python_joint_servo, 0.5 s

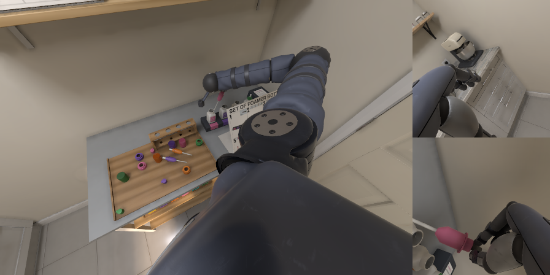R joints 65 90 -87 111 22 -80 42, 400 -631 243, -31 -71 -63, 93 -37 -5, 1, tips 15 32 125, 17 52 126, 6 44 69, -10 41 61, -22 40 55. L joints 46 110 -47 141 43 -56 79, 429 420 386, 32 11 -94, -88 -32 -34, 96, tips 15 12 123, 21 -106 124, 4 -106 125, -13 -107 122, -28 -104 102. Torso joints 852. Base. Head -54 55. Camera 92 -58 703, 34 -46 -82, -81 -59 0
right.servo_j([1.130, 1.577, -1.523, 1.940, 0.386, -1.392, 0.737])
right.gripper.move(0.001)
right.move_thumb(0.015, 0.032, 0.125)
right.move_index(0.017, 0.052, 0.126)
right.move_middle(0.006, 0.044, 0.069)
right.move_ring(-0.010, 0.041, 0.061)
right.move_little(-0.022, 0.040, 0.055)
left.servo_j([0.811, 1.918, -0.813, 2.459, 0.758, -0.976, 1.370])
left.gripper.move(0.096)
left.move_thumb(0.015, 0.012, 0.123)
left.move_index(0.021, -0.106, 0.124)
left.move_middle(0.004, -0.106, 0.125)
left.move_ring(-0.013, -0.107, 0.122)
left.move_little(-0.028, -0.104, 0.102)
torso.move(0.852)
base.move(0.000, 0.000, 0.000)
head.move(-0.942, 0.961)

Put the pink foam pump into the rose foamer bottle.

right.servo_j([1.115, 1.511, -1.519, 1.891, 0.377, -1.403, 0.752])
right.gripper.move(0.000)
right.move_thumb(0.015, 0.040, 0.123)
right.move_index(0.017, 0.050, 0.125)
left.servo_j([0.812, 1.921, -0.814, 2.461, 0.758, -0.974, 1.371])
head.move(-0.941, 0.961)
